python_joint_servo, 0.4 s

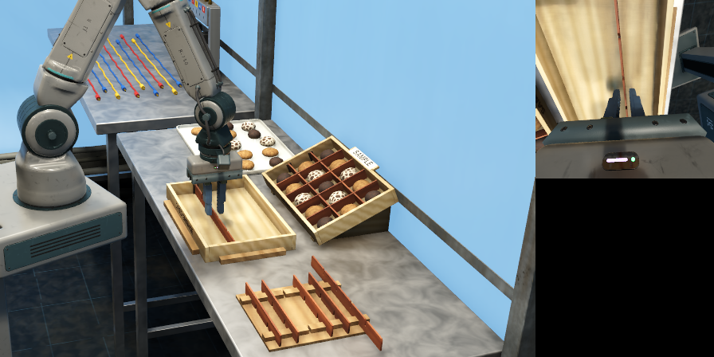R joints 19 21 -26 134 20 27 49, 321 -238 898, 0 -1 -100, -94 35 -1, 16. Torso joints 523. Base. Camera -678 -1529 1706, 61 68 -41, 76 -65 4
arm.servo_j([0.337, 0.370, -0.449, 2.345, 0.342, 0.474, 0.859])
arm.gripper.move(0.016)
torso.move(0.523)
base.move(0.000, 0.000, 0.000)

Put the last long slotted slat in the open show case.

arm.servo_j([0.343, 0.315, -0.522, 2.245, 0.261, 0.628, 0.868])
